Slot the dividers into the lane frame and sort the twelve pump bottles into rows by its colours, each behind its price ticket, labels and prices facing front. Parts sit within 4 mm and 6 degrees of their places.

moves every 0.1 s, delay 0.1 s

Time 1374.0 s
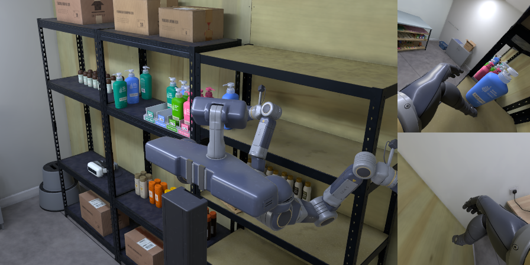C522 R687660529580548536541500409077t515500624i521593625m504592626r487593622l473593608e614703569 L546647699489538592599495514096t515512623i521394624m504393626r487393621l472395602e558694623

L501502529497488502500e501474516
L500503525498490503500
L498503521499491503500
L496502518499495502500
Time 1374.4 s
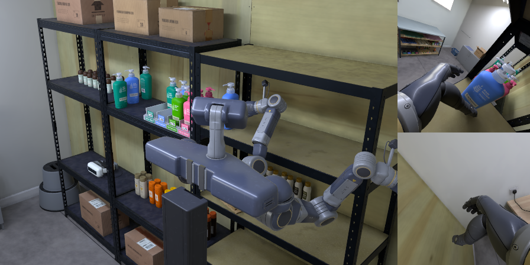C522 R687660528580548536541500409077t515500624i521593625m504592626r487593622l473593608e614703569 L546648710471540587595500532096t515512623i521394624m504393626r487393621l472395602e557685631

L495500514
L496500508500500500500
hold
L498499499
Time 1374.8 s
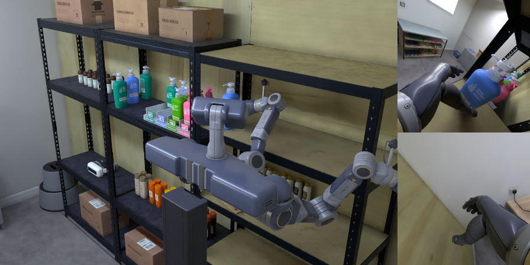C522 R687660529580548536541500409077t515500624i521593625m504592626r487593622l473593608e614703569 L545648715470541586594500533096t515512623i521394624m504393626r487393621l472395602e556683634

hold
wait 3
R498499500
hold
hold
